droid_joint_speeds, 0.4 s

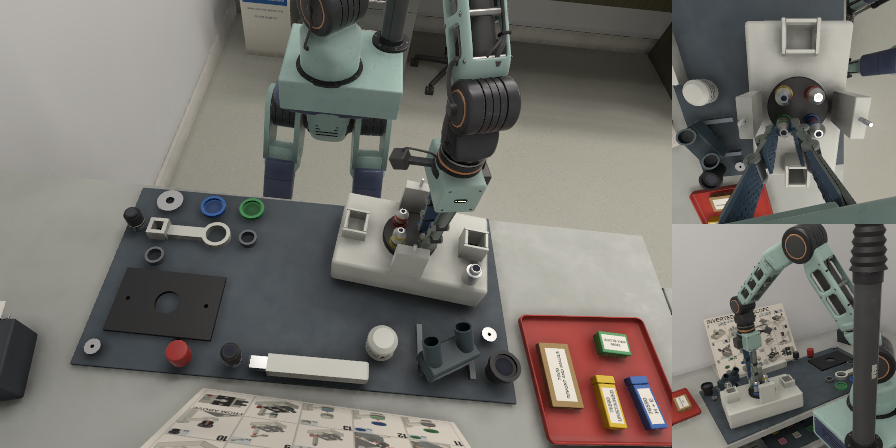R joints -47 25 -23 108 13 49 98, 435 216 144, 0 0 -100, -99 -16 0, 23. Torso joints 357. Base. Camera 862 56 767, -56 -1 -83, -9 99 5

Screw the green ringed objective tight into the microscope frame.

[0.00, 0.00, 0.00, 0.00, 0.00, 0.00, 0.01, 0.72, 0.000, 0.000, 0.000, 0.000]
